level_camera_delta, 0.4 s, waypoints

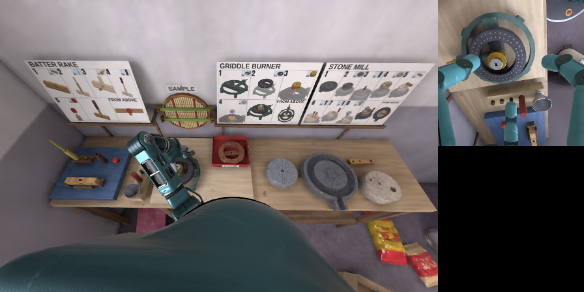R -193 654 336, 0 100 0, -67 -1 -74, 90, tips 0 -54 152, 46 27 152, -46 27 153. Base. Camera 1715, 0 84 55, 100 0 0

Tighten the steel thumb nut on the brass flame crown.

done
